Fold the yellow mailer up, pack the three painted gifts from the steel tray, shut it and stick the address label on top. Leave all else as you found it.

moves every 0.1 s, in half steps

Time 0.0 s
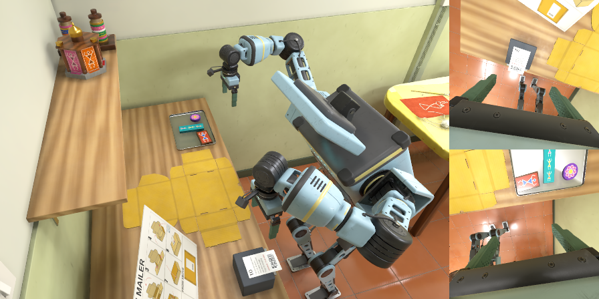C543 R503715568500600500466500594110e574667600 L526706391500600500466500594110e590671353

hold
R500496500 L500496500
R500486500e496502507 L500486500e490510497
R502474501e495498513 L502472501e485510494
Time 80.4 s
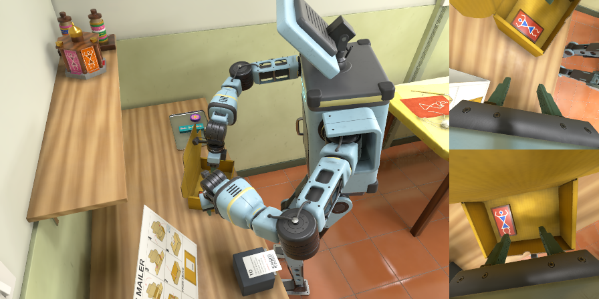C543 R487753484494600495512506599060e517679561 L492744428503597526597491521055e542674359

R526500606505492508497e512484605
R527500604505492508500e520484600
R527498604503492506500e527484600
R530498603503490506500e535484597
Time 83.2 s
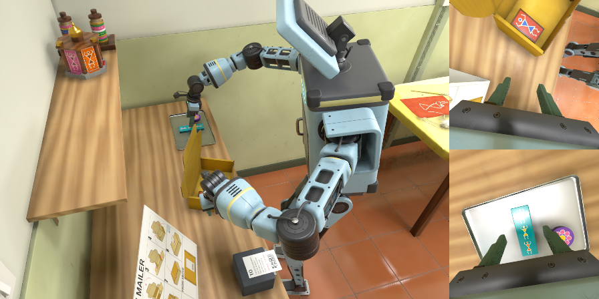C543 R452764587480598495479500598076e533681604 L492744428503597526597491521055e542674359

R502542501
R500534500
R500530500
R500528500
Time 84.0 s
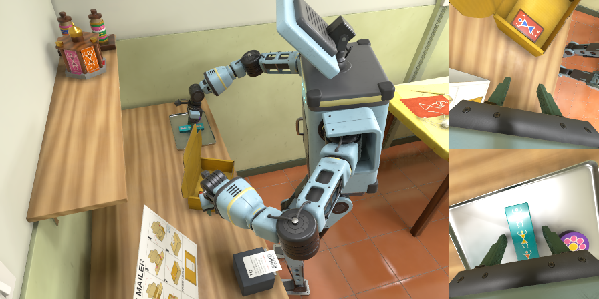C543 R453775587480598495478500598073e533687601 L493744428503597526597491521055e542674359

hold
R500500500500500500497
hold
R500498500500500500497
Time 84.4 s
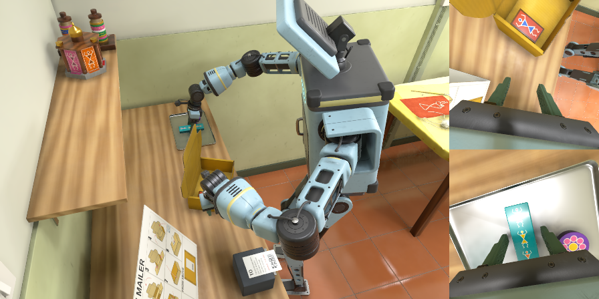C543 R453775587480598495478500598067e533687601 L493744428503597526597491521055e542674359

hold
R500500500500500500497
hold
R500500500500500500497
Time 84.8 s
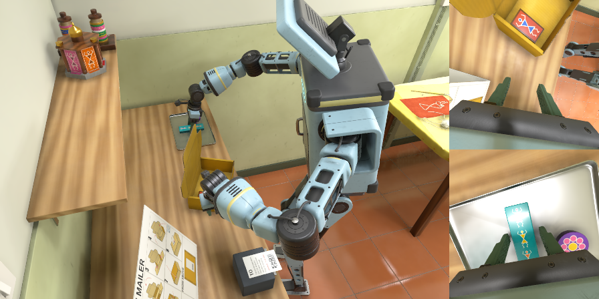C543 R453775587480598495478500598061e533687601 L493744428503597526597491521055e542674359

hold
R500500500500500500497
hold
R500500500500500500497
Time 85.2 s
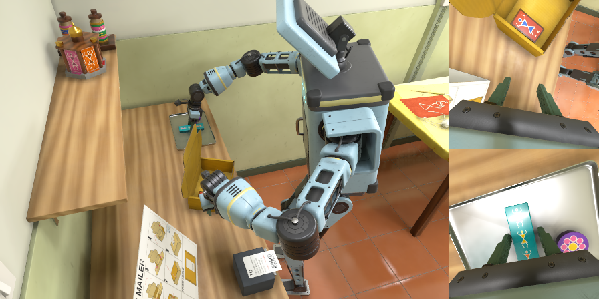C543 R453775587480598495478500598055e533687601 L493744428503597526597491521055e542674359

hold
R500500500500500500497
hold
R500500500500500500497
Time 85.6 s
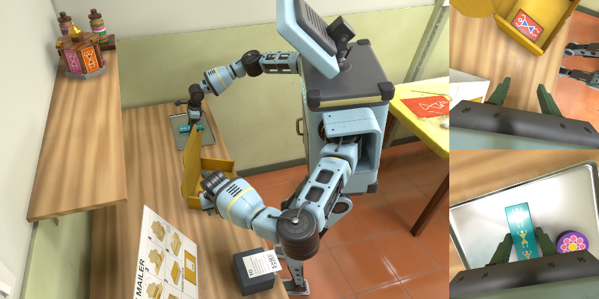C543 R453775587480598495478500598049e533687601 L493744428503597526597491521055e542674359

hold
R500500500500500500497
hold
R500500500500500500497
hold
R500496500
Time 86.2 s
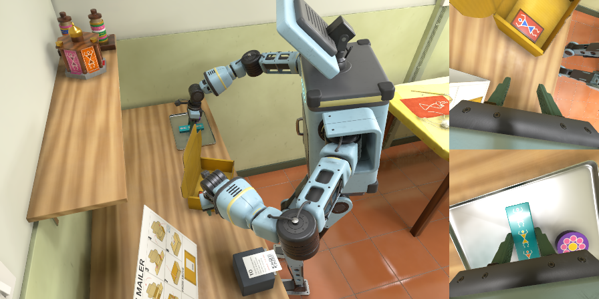C543 R453775587480598495478500598043e533687601 L493744428503597526597491521055e542674359

R500478500
R501456498e503466518
R504448493
R506450485
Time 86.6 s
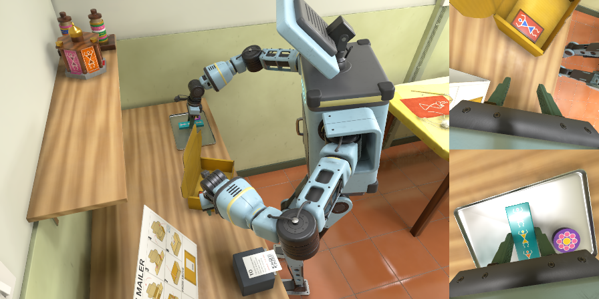C543 R453767586480598495479500598043e533682604 L492744428503597526597491521055e542674359

R508452482
R508454482
R506472490
hold
